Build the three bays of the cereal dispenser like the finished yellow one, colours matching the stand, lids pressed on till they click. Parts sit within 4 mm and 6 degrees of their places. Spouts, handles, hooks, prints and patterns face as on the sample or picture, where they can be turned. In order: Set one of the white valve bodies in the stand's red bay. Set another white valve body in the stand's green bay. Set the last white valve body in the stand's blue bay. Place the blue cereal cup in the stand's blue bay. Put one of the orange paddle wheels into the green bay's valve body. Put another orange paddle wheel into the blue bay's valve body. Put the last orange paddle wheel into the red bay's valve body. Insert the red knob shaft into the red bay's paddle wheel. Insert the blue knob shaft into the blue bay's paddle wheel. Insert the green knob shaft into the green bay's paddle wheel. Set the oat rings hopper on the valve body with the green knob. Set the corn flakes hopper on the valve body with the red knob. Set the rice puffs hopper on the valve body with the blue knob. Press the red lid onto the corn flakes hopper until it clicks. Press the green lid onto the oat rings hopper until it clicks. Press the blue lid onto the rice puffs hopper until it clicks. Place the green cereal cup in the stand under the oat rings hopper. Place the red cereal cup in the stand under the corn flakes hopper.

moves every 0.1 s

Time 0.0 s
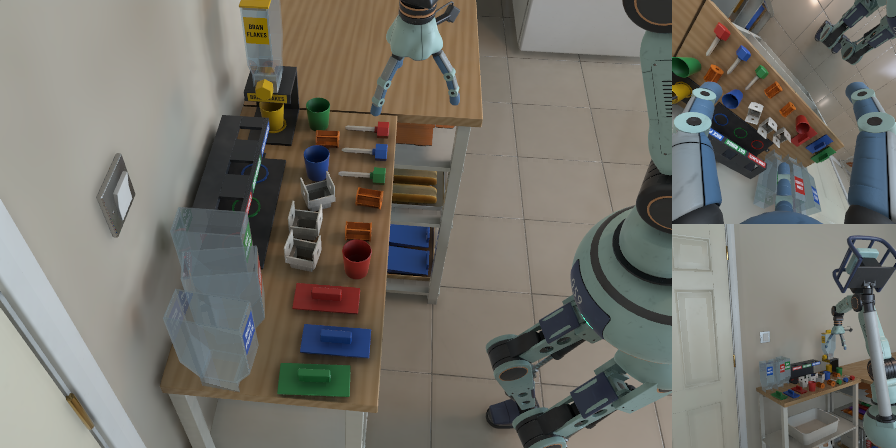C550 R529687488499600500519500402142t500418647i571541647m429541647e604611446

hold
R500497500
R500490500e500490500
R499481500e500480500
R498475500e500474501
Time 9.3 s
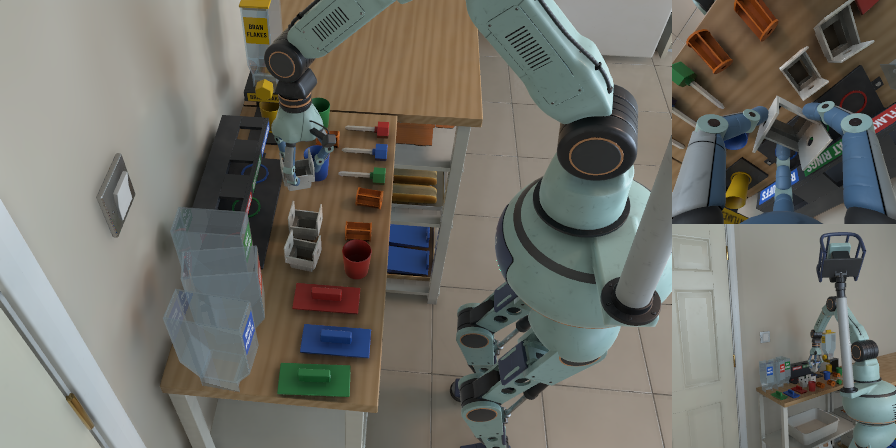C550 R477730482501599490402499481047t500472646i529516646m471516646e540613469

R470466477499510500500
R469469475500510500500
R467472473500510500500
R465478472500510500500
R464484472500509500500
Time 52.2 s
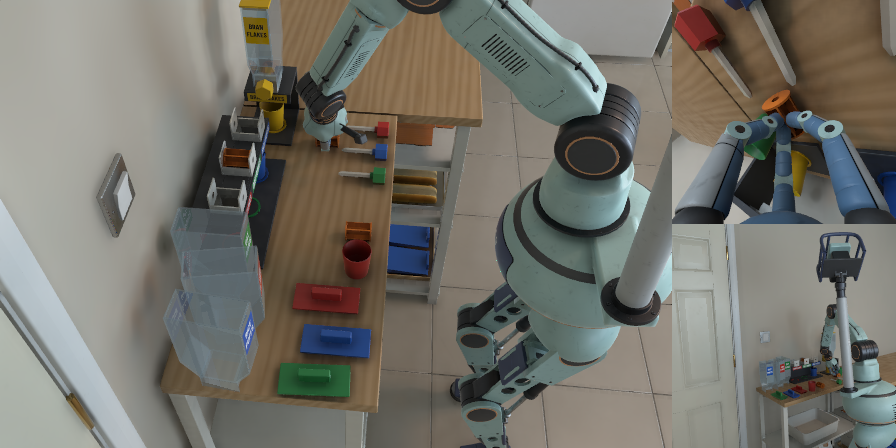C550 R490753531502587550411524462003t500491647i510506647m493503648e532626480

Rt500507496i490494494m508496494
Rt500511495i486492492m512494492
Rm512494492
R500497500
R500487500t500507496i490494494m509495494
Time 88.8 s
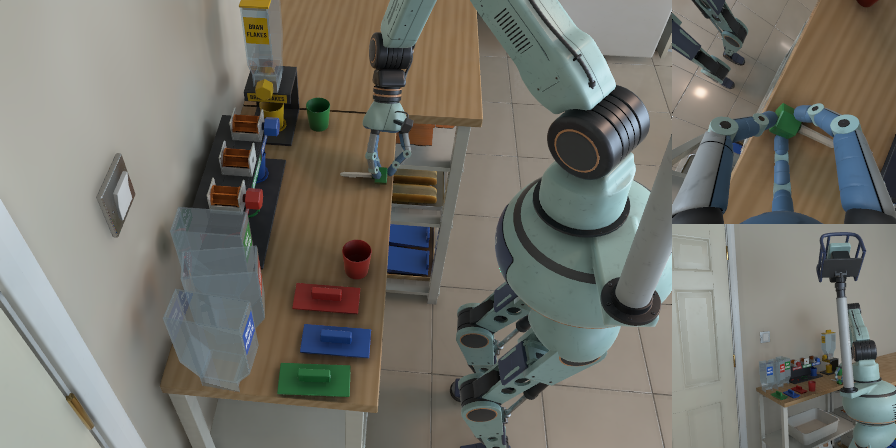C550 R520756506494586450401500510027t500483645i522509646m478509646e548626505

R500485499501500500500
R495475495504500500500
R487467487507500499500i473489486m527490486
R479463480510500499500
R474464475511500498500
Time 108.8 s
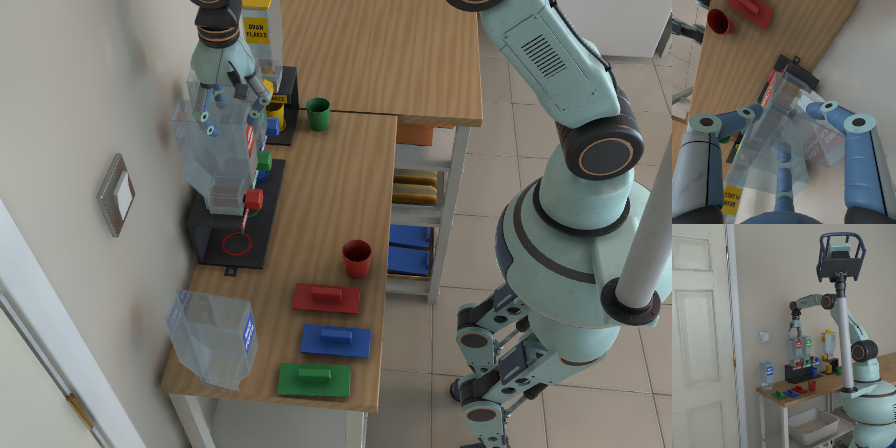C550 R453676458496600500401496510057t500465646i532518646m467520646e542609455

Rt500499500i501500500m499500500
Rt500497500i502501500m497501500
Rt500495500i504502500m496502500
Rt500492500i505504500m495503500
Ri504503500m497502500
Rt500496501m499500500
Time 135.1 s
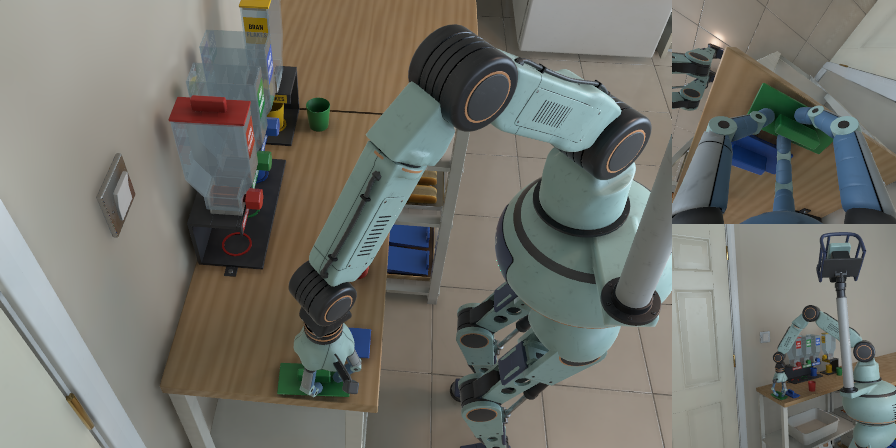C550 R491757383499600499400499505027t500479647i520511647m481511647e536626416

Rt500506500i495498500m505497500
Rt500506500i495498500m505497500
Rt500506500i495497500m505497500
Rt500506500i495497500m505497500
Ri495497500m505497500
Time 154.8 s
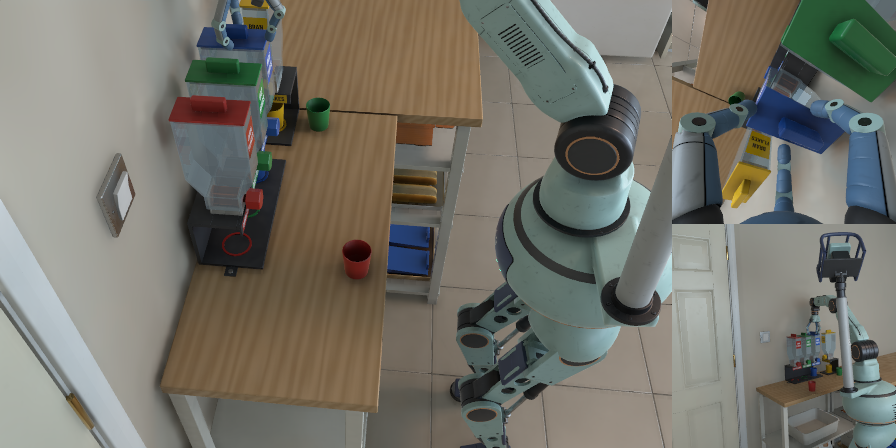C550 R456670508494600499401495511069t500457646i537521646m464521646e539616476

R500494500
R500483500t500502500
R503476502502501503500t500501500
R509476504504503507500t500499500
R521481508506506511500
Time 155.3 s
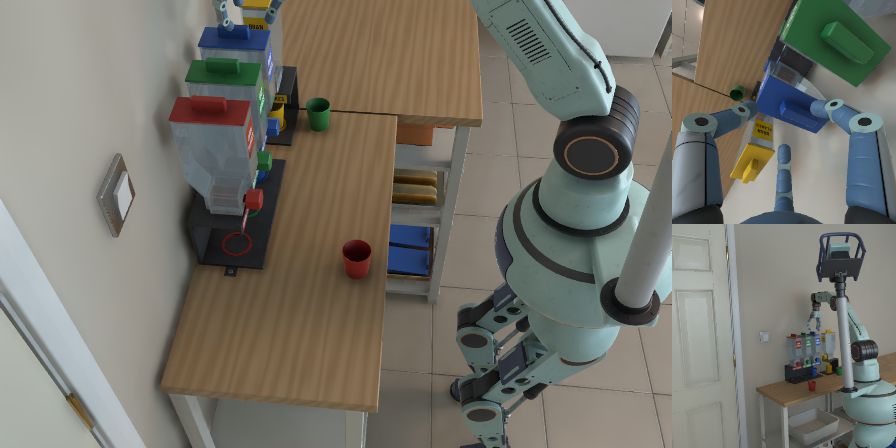C550 R458660509487599503402487514068t500459646i537521646m464521647e544612475

R534491513508508513500
R540503517508509513500
R540517517508510514500
R536530517508510513500
R533539517509508513500
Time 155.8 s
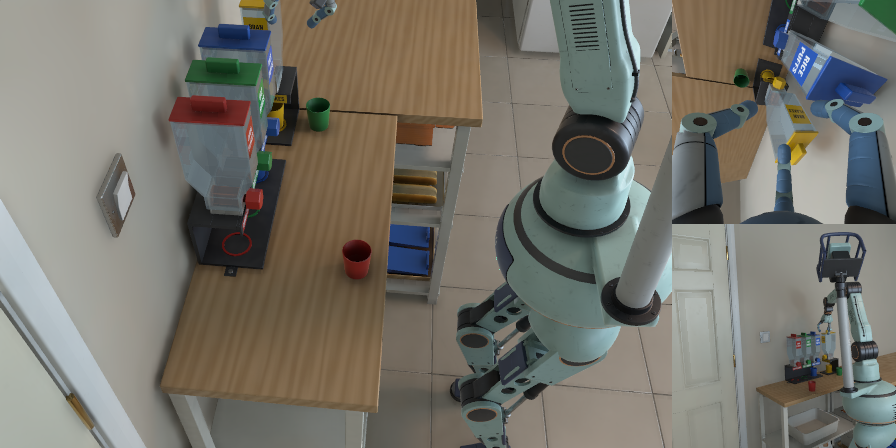C550 R478668519464591522413459527068t500458646i537521646m464521647e572593464

R527545516508507512500
R523549515507507511500
R518551515506506510500
R516552514505505510500
R514552515504505509500
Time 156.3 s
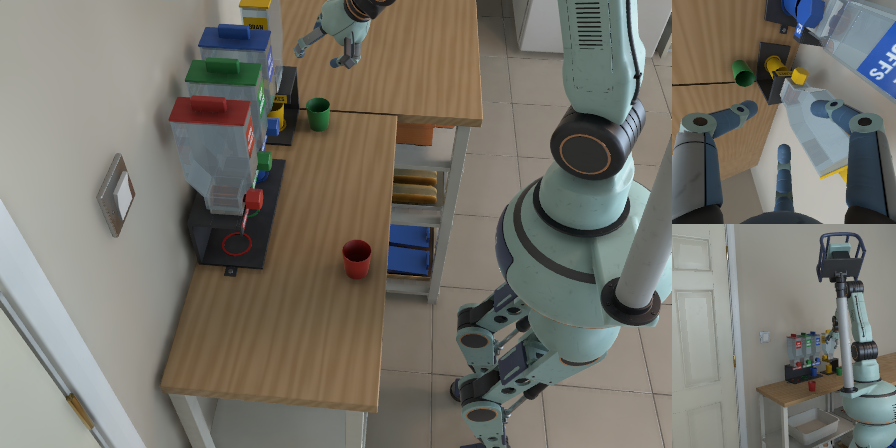C550 R488695528450578537427439530068t500458646i537521646m464521647e576592464

R512553515503504509500
R511552515502504509500
R511552514501503508500
R511552515500503508500
R509553514500504508500
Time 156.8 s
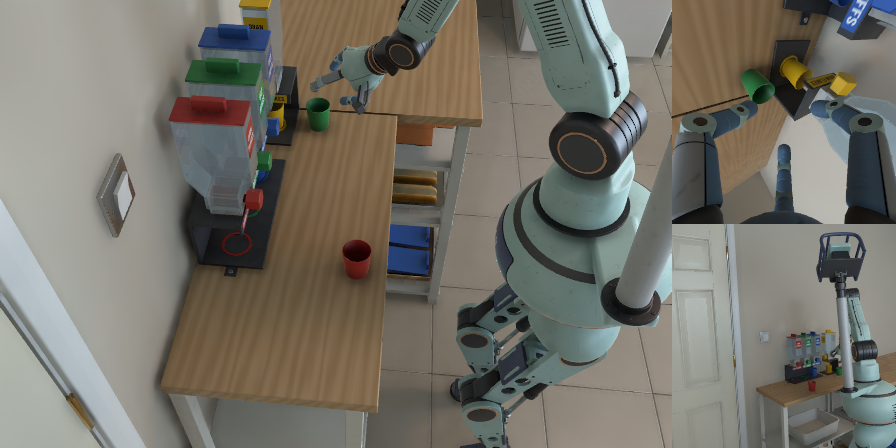C550 R494724536441569543440428534068t500458646i537521646m464521647e561602479

R507549514500504508500
R507547513500503507500
R505539511500503507500
R502527509501502506500
R500515505501501504500
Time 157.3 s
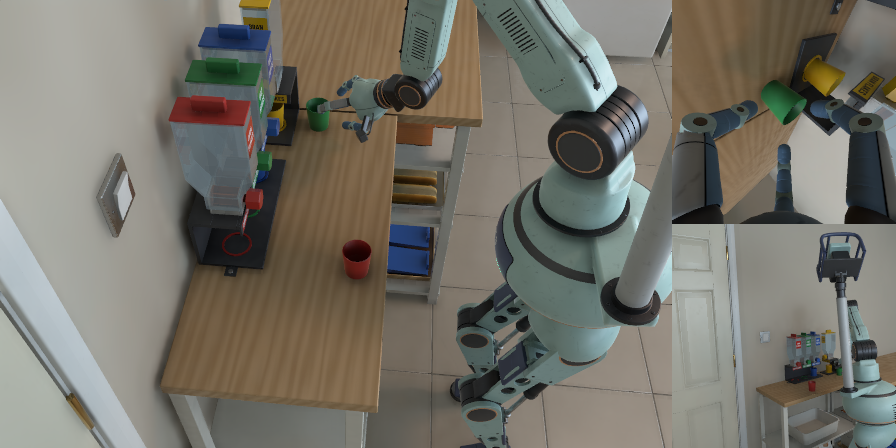C550 R496744542436561546451421536068t500458646i537521646m464521647e547620497

hold
hold
hold
hold
R494505505
R489510509
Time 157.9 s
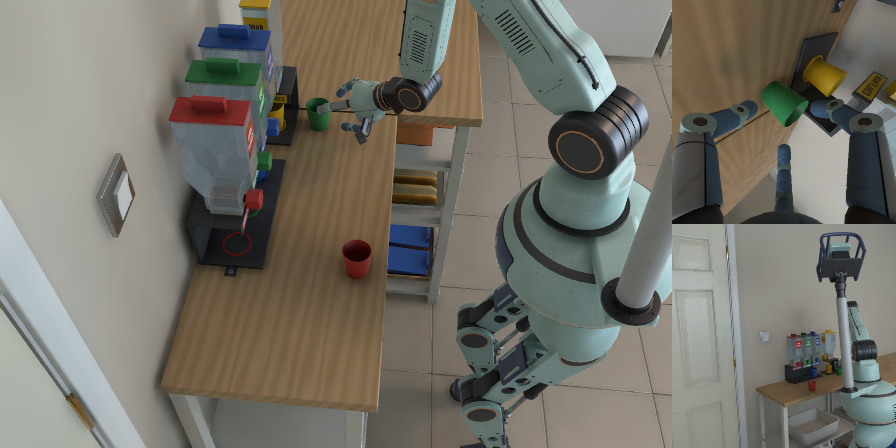C550 R495746543435560546451420536068t500458646i537521646m464521647e546623499

R487514510500500499500
R486513510
R489511508
R493508506
R496503503
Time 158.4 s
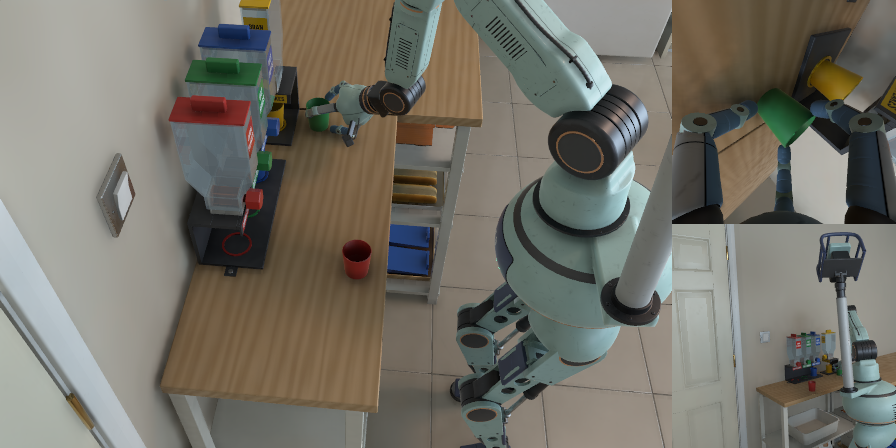C550 R489752548436561546451421536068t500458646i537521646m464521647e542629502

hold
R500500500
hold
Rt500505500i496498500m504497500
hold
Rm504497500
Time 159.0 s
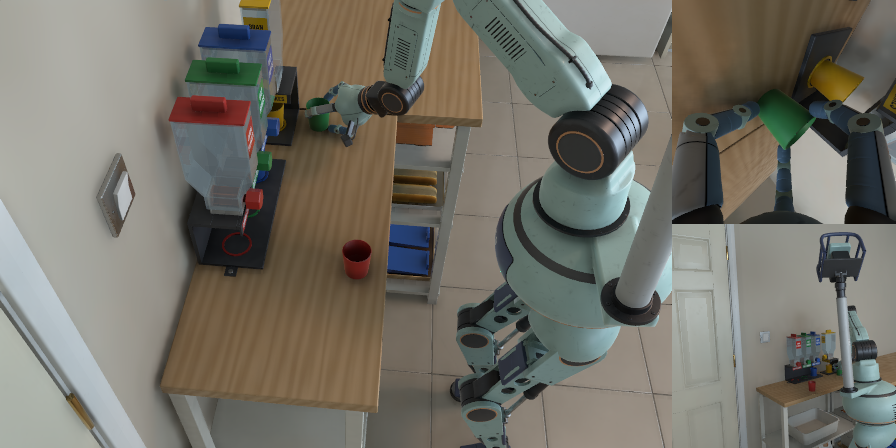C550 R489752548436561546451421536063t500461646i535520646m466520647e542630502

Rt500505500i501500500m500501500
Rt500502499i496498499m504498499
Rt500505499i492495499m509495498
Rt500506498i488493497m512493497
hold
hold
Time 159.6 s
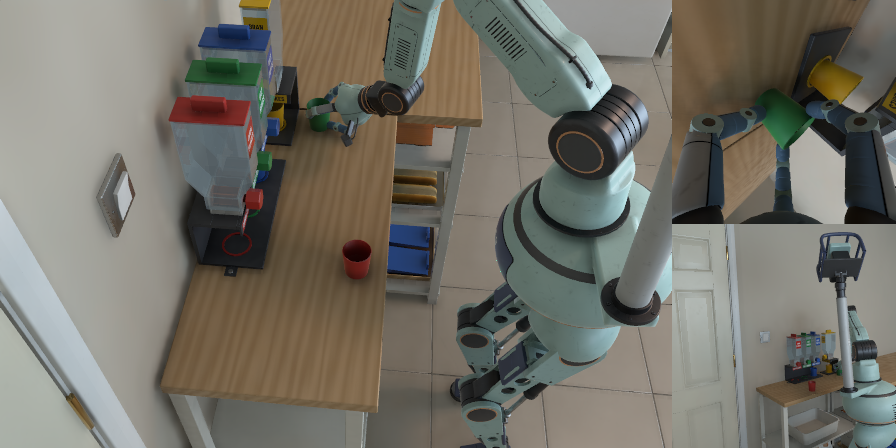C550 R489752548436561546451421536054t500469645i533517646m468517646e542630502

hold
R500499500i489496498m511496497
R500491500500499500500
R500482497i489497498
R498475487501496501500
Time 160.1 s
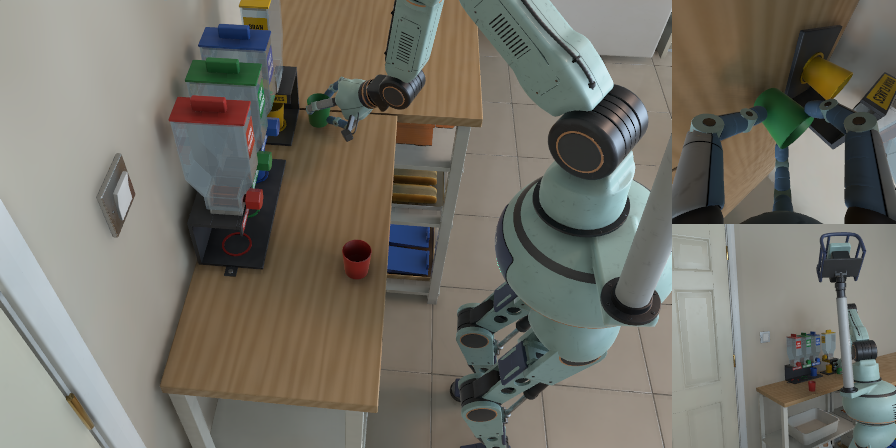C550 R489747547435561546450421535052t500470645i533516646m468515646e543626500

R497474474501493501500m512498497
R495479463500492501500
R494485456500491501500i489499498
R493491453500490502500m512499497
R493496452500490502500
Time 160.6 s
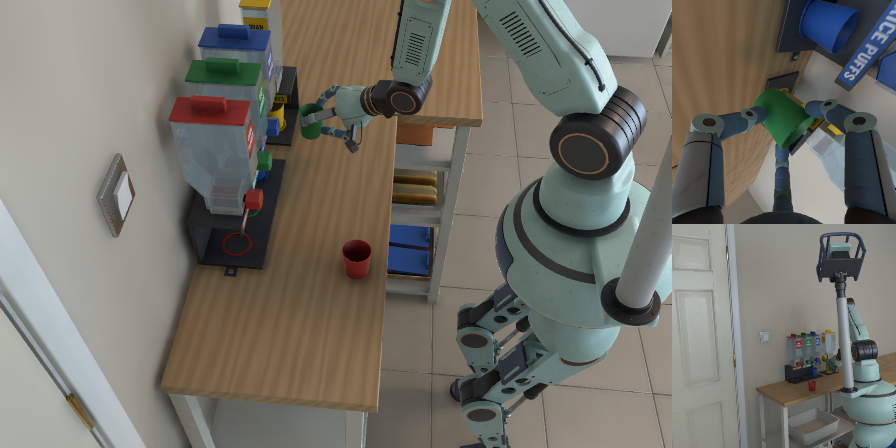C550 R485738524427559535447419526052t500470645i533516646m468516646e545617489

R493501453500490501500
R493504453500490501500i488499497
R492505452500490502500
R490506452501489502500
R486508454501489502500
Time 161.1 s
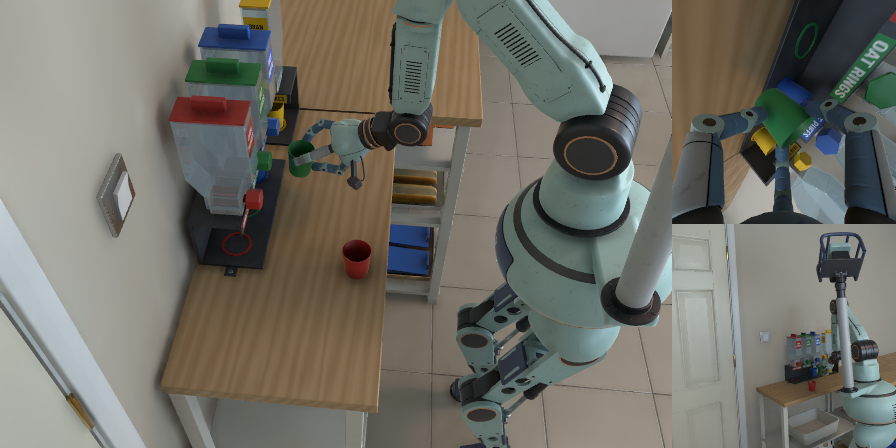C550 R480740497420556521446417514052t500470644i533516646m468516646e539618479

R482509457500490502500
R479510464500491502500
R478510473500493501500t500500501
R482510484500495501500
R486507493500496501500i487499497m513499497
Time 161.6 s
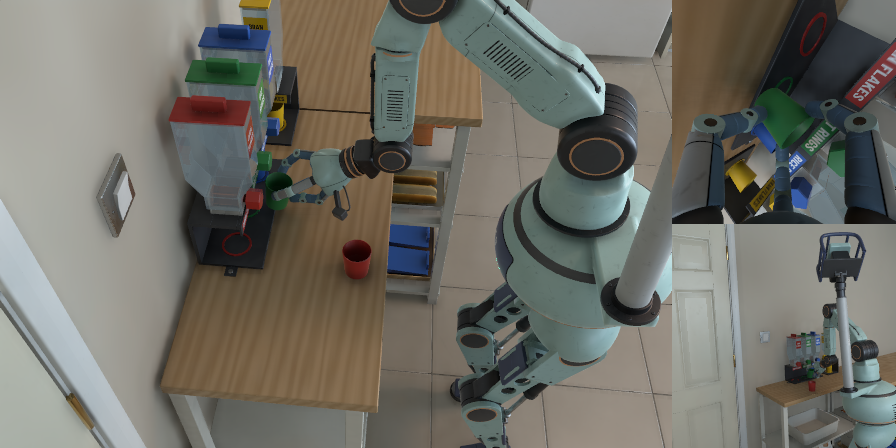C550 R469745482416554510446416507052t500470645i533516646m468516646e530625472

R492504498t500501500i490497498m510497498
Rt500501499
Rt500500499i491497498
Ri491498498m509498498
R499500501i490498498m510498498
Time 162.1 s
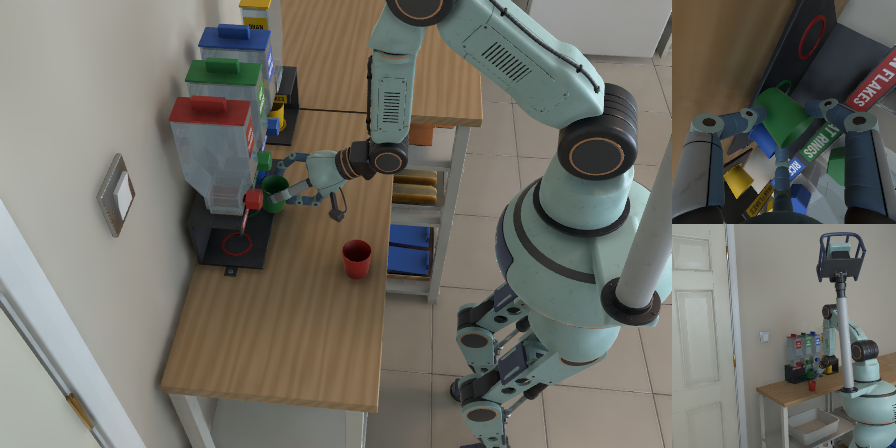C550 R468746482416554509446416506052t500470645i533516646m468515646e529626472

R494502502t500501500i489498498
R488504502
R486505501500499500500m511498498
R486505501
R489506502500500501500m511498497
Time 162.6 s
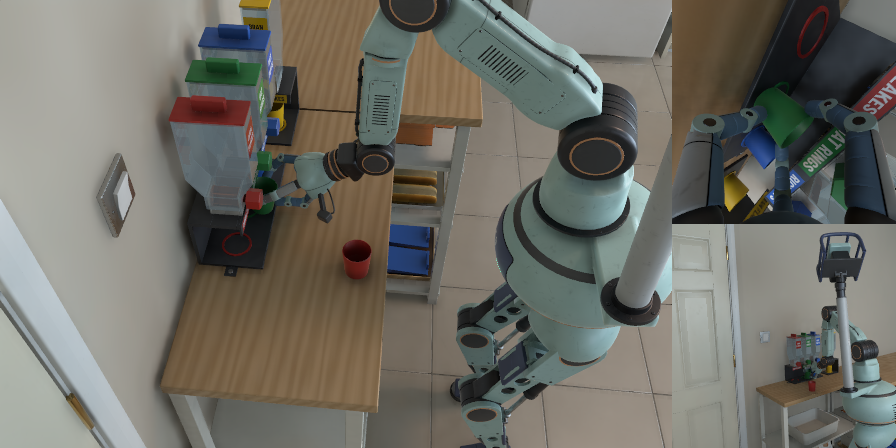C550 R462748482416554508447416506052t500470645i533516646m468515646e527628472

R493505501
R496503500
hold
hold
Ri492499498m508498498
Ri497499500m503499500
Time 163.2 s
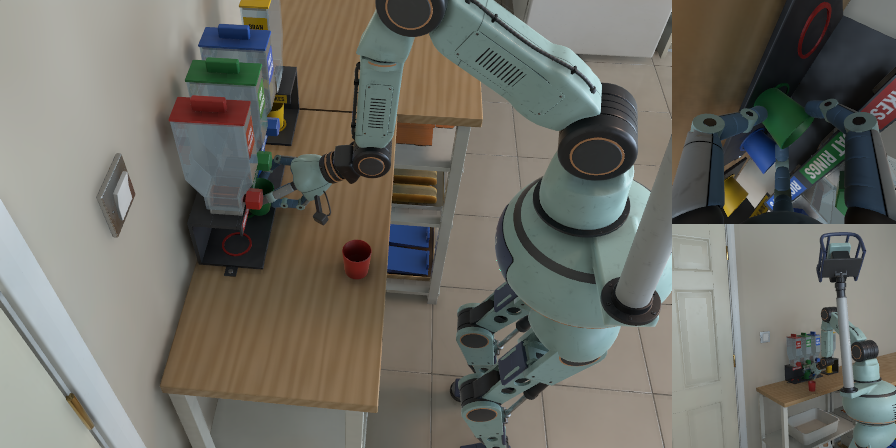C550 R460749483416553509447415506052t500470645i533516646m468516646e526630472

Rt500499500i501500500m499500500
Rt500496500i503501500m497502500
R500500500t500495500i504502500m496502500
Rt500496500
Rt500495501i500502500m499502500
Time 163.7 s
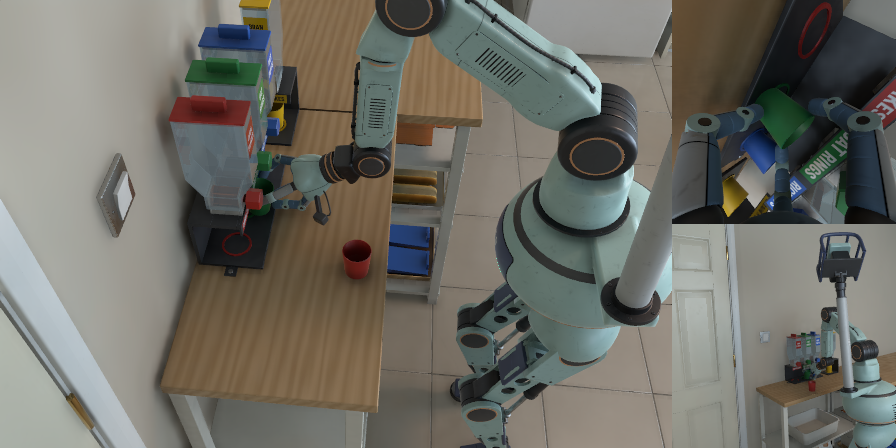C550 R460749483416553509447415506062t500465645i537518646m464518646e526630472

Rt500495501
R502500500t500495501i498502500m501502500
R510500499t500497501
R519500498t500498501
R520500498m500501500
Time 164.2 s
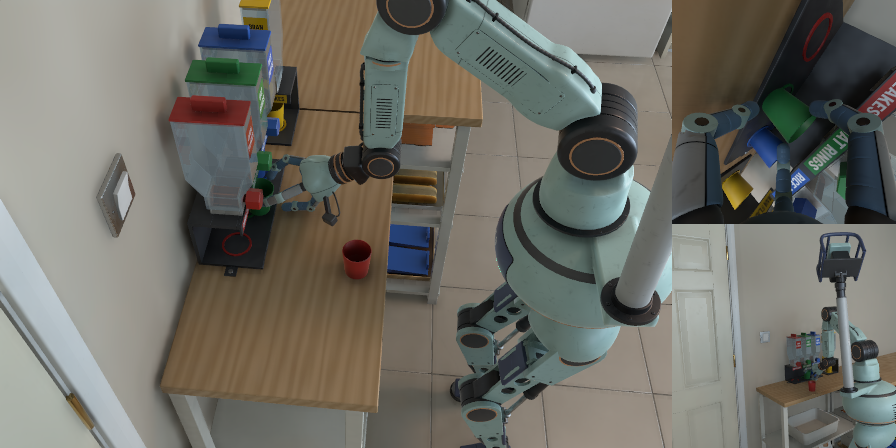C550 R466749482416553509447415506065t500459646i536520646m465520646e527630473

R517500499
R509500500
hold
hold
R499501499500500499500t500506500i495498500m505497500
R498503500t500512500i490494500m510494500
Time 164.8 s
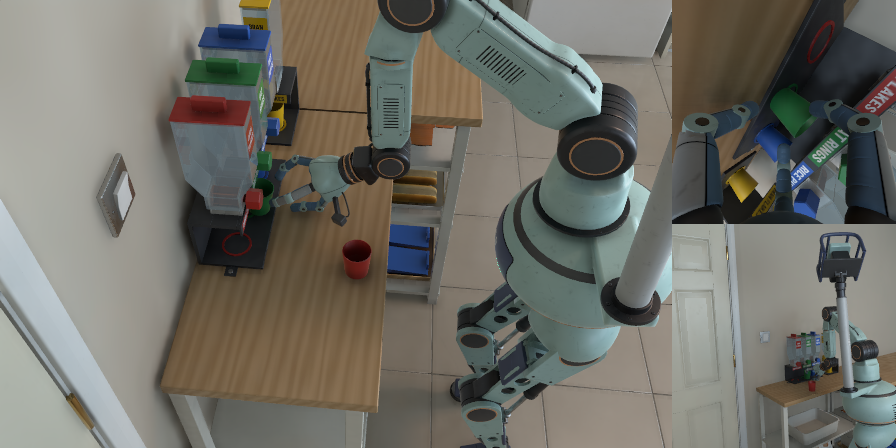C550 R469749482416553509447415506065t500459647i536520646m465520646e527629473

R497503500500500499500t500512500i490494500m510494500
R497504500t500512500i490494500m510494500
R497504500500500499500t500505500i490495500m510495500
R497504500500500498500t500505500i496498500m504498500
R497503500t500504500i496498500m504498500
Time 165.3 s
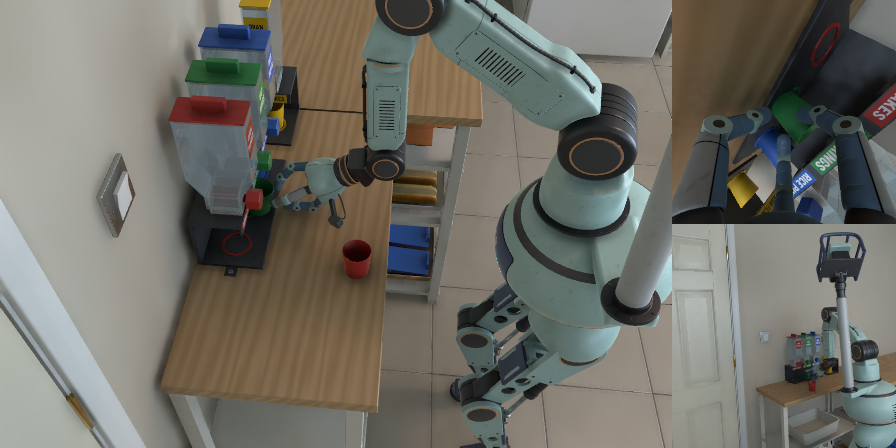C550 R467752482417555509445417506032t500475647i521512647m479512646e526630473

R498503501500500499500t500504499i497498499m503498499
R498504501500500499500t500506498i492496497m508496497
R498503500500500498500t500502499i498499499m502499499
R498503500t500504499i496498499m504498499
R498502500t500499501i501500501m499500501
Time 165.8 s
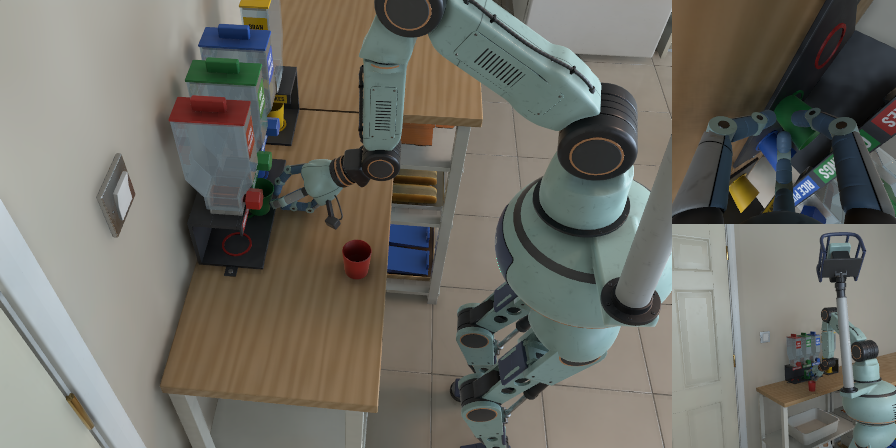C550 R466753482419557509443418506021t500481645i516509645m484509645e526631473

R495501500t500502499i497498499m503498499
R492500501t500497502i503501502m497502502
R491500501t500498501
R491500501t500497501
R490500500
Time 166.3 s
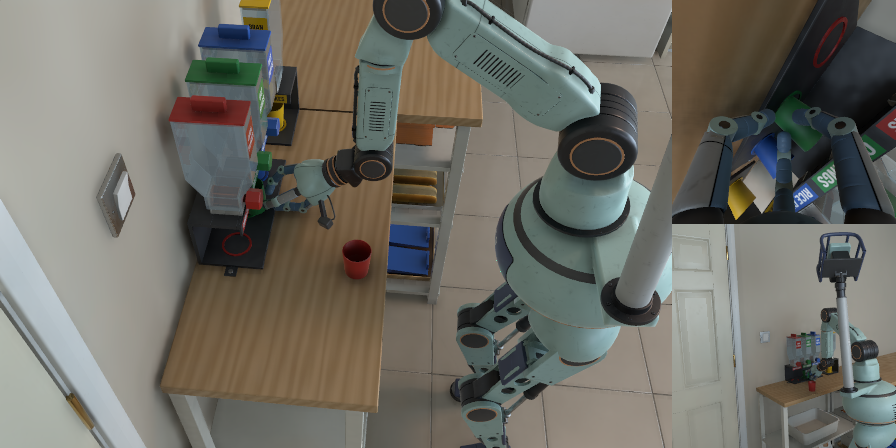C550 R463754482419558509443418506024t500480647i517510646m483510646e525632472

R491500500
R491500501
R492500501
R495500500
R500500500
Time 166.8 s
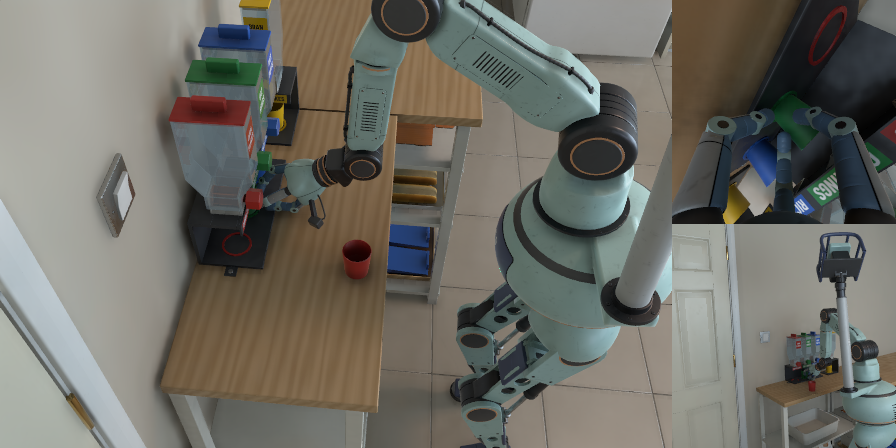C550 R458754483419558509443418506026t500479646i518510647m482511647e525632472

R508498499
R515496499
R519492498
R519489498
R515489499
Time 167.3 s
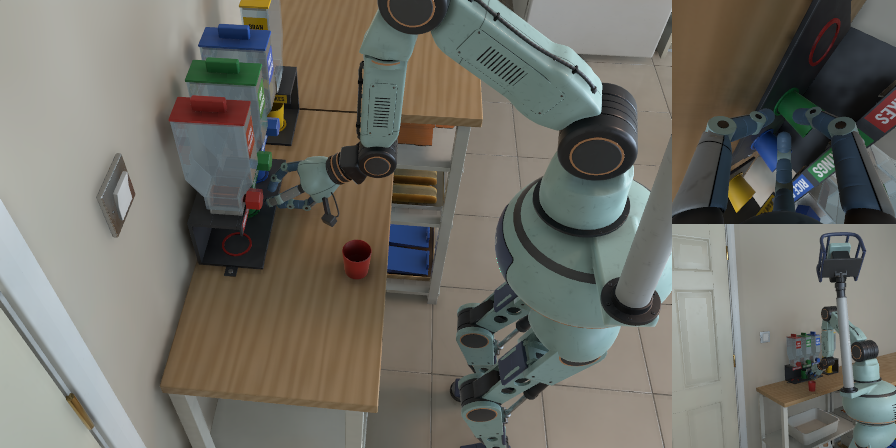C550 R465751482419558509443418506026t500479646i518510647m482511647e527628472

R510492499
R505496500
hold
hold
R500500500
R501499498t500494500i505503500m495503500
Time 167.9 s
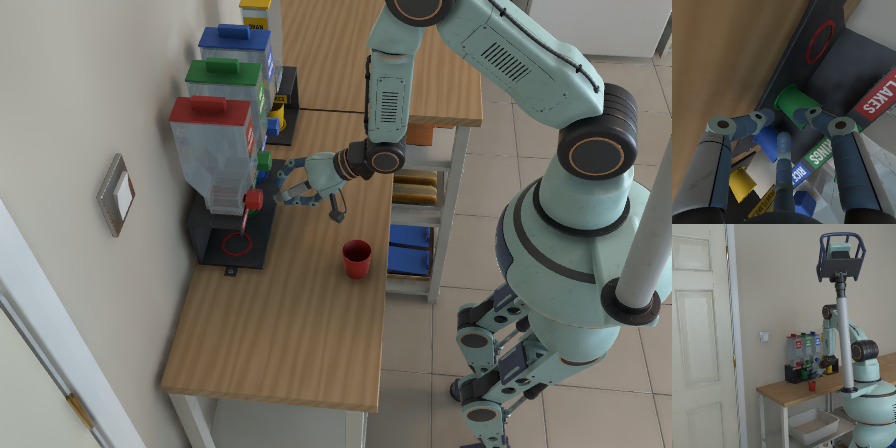C550 R468748482419557509443418506026t500479646i518510647m482511647e529626472

R505496491500502500500t500483500i516509500m484509500
R509491483500504500500t500480500i518511500m482510500
R513485472500506500500t500486500
R518481464500509500500
R520480460500512500500
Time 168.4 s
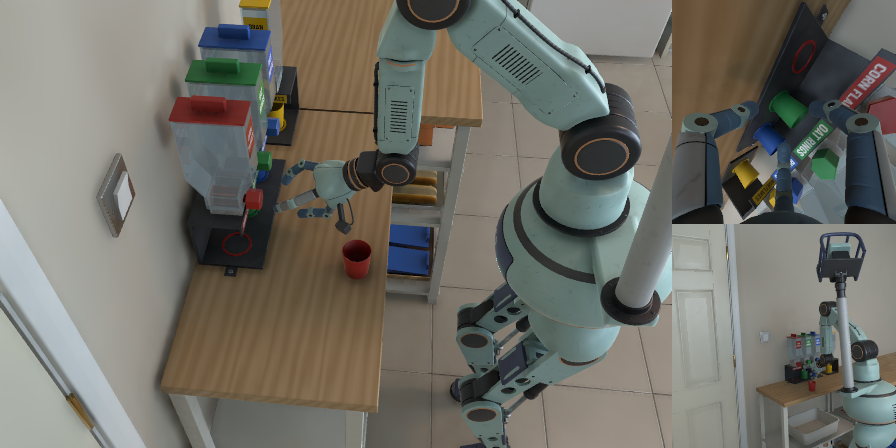C550 R474742470420558516444418512067t500459647i536521647m464521647e532620459

R520480459500513499500
R523482460500514499500
R527485461500515500500
R530489464499515500500
R532491466499515499500
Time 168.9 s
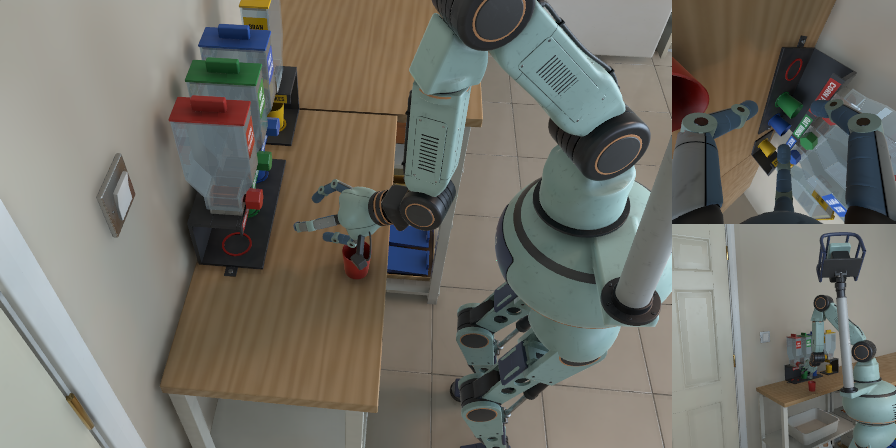C550 R489733449427558535448419527068t500458647i537521647m463521647e543611434

R534495467500515499500
R536499468500515499500
R536506471499515499500
R534513477499515499500
R528521486500514499500
